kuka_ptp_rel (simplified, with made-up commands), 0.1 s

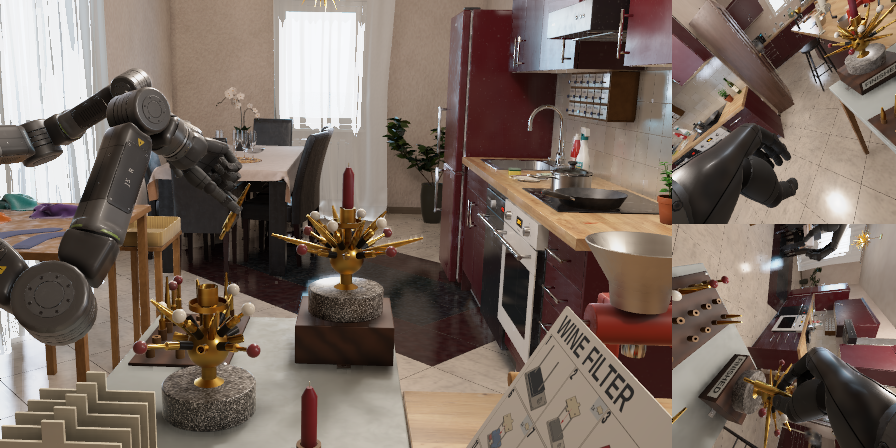R joints 57 22 -25 111 44 -92 -41, 538 -124 1184, 65 -20 -73, 30 95 1, 0, tips 15 37 125, 16 57 126, 6 45 64, -10 42 57, -22 41 52. L joints 76 68 -51 107 74 -79 26, 490 334 1183, 9 -2 -100, -98 18 -9, 26, tips 15 -26 125, 21 -67 125, 4 -67 125, -12 -67 122, -28 -70 109. Torso joints 371. Base. Camera 397 -1275 1391, 26 94 -20, 96 -26 2

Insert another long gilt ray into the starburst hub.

R: PTP_REL {A1 1.84, A2 0.23, A3 0.22, A4 -4.13, A5 0.87, A6 -1.69, A7 0.11}
L: GRIP(25.5)
